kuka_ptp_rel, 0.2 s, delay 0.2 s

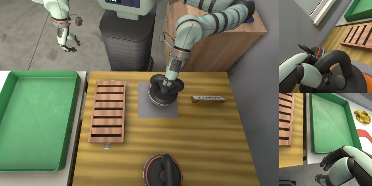R joints 110 67 -83 126 128 -106 150, 415 -136 185, -33 23 -91, 75 -53 -41, 17, tips 13 24 104, 20 54 105, 5 54 105. L joints 62 87 -35 120 96 -86 73, 515 295 200, 0 0 -100, -100 7 0, 0, tips 15 -44 100, 20 -46 103, 5 -34 101. Torso joints 179. Base. Camera 819 242 715, -41 -8 -91, -22 98 2

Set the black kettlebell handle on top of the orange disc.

R: PTP_REL {A1 -0.13, A2 0.10, A3 0.04, A4 -0.07, A5 -0.07, A6 0.05, A7 -0.20}
R: GRIP(17.2)
L: PTP_REL {A1 0.19, A2 -0.22, A3 -0.12, A4 -0.09, A5 -0.01, A6 -0.24, A7 0.12}
L: SET_middle({middle_x -0.2, middle_y 5.5, middle_z -4.4})
SET_base({forward -4.2, left -4.7, turn_left 0.39})
